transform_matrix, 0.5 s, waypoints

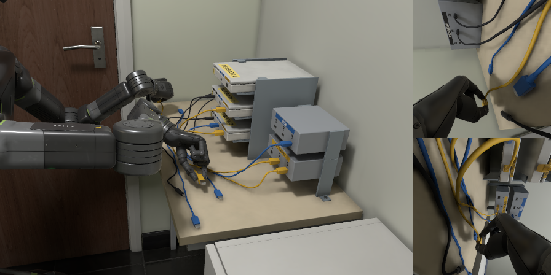R 565 -95 36, 10 -78 -62, 100 7 7, 2, tips 13 34 125, 16 59 127, 7 44 67, -10 42 59, -22 41 54. L 549 436 42, -8 78 -62, -99 -15 -7, 2, tips 13 -34 125, 16 -59 126, 7 -44 66, -10 -42 59, -22 -41 54. Base. Camera 330 -893 576, 27 85 -46, 96 -28 4
right matrix: 0.011 0.995 0.098 0.565 0.621 0.070 -0.781 -0.095 -0.784 0.069 -0.617 0.036; gripper: 0.002; thumb: 0.013 0.034 0.125; index: 0.016 0.059 0.127; middle: 0.007 0.044 0.067; ring: -0.010 0.042 0.059; little: -0.022 0.041 0.054
left matrix: 0.150 -0.986 -0.078 0.549 -0.602 -0.153 0.784 0.436 -0.784 -0.071 -0.616 0.042; gripper: 0.002; thumb: 0.013 -0.034 0.125; index: 0.016 -0.059 0.126; middle: 0.007 -0.044 0.066; ring: -0.010 -0.042 0.059; little: -0.022 -0.041 0.054
base: 0.000 0.000 0.000

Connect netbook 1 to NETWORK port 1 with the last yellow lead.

right matrix: -0.112 0.963 0.244 0.579 0.616 0.260 -0.743 -0.092 -0.780 0.067 -0.623 0.060; gripper: 0.000; thumb: 0.015 0.046 0.121; index: 0.018 0.047 0.123; middle: 0.007 0.045 0.064; ring: -0.010 0.043 0.057; little: -0.022 0.042 0.051
left matrix: -0.086 -0.971 0.224 0.526 -0.615 0.228 0.755 0.335 -0.784 -0.073 -0.616 0.098; gripper: 0.000; thumb: 0.016 -0.049 0.120; index: 0.018 -0.045 0.121; middle: 0.007 -0.045 0.064; ring: -0.011 -0.043 0.056; little: -0.022 -0.042 0.052
